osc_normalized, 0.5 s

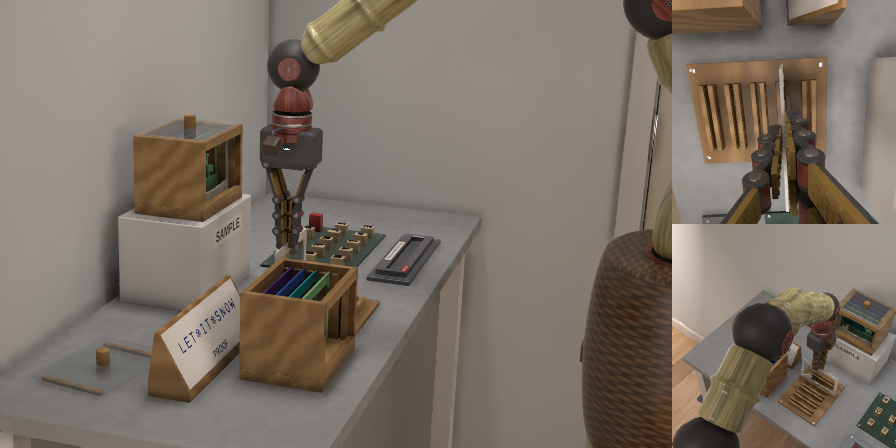R 673 156 133, 0 0 -100, 100 6 0, 2. Base. Camera 12 1742 663, 33 -90 -28, -94 -35 3

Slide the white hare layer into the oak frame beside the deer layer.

[-0.013, 0.018, 0.576, 0.000, 0.000, 0.000, 1.00, 0.000, 0.000, 0.000]
